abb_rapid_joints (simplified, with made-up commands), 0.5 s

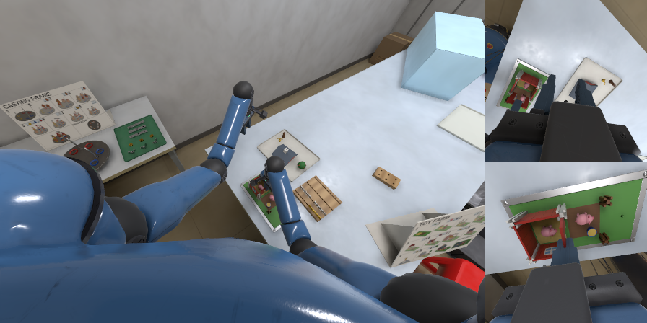R joints -26 8 97 0 -105 70, 444 -35 115, 0 0 -100, -68 -73 0, 3. L joints -8 39 81 0 -113 79, 653 130 294, 12 -2 -99, 94 -33 12, 36. Torso joints 731. Base. Camera 97 16 893, 51 12 -85, 23 -97 0
T_ROB_R: MoveAbsJ [-26.4,8.5,96.5,0.1,-105.1,69.6], v10, fine, tool0;
T_ROB_R: g_MoveTo 3.0;
T_ROB_L: MoveAbsJ [-8.4,39.4,80.6,0.1,-113.1,79.3], v10, fine, tool0;
T_ROB_L: g_MoveTo 36.4;
Set_torso [731.4];
Set_base [0.0,0.0,0.0];

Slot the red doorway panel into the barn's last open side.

T_ROB_R: MoveAbsJ [-26.4,7.9,88.7,0.1,-96.5,69.5], v100, fine, tool0;
T_ROB_R: g_MoveTo 0.0;
Set_base [-0.1,-0.1,0.0];
